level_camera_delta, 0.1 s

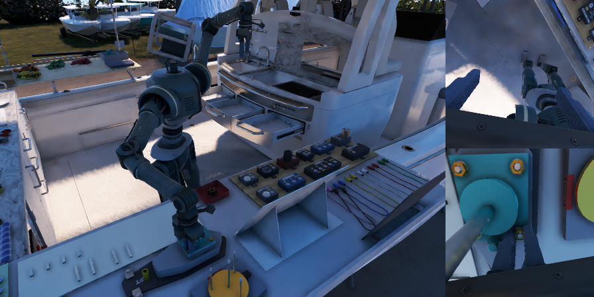R -113 776 667, 0 100 0, 70 0 -72, 13. L 115 330 1574, 0 100 0, -31 0 -95, 110. Base. Camera 865, 0 51 86, 100 0 0

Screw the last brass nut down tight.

R501500499500503500515 L500500500 B500500500
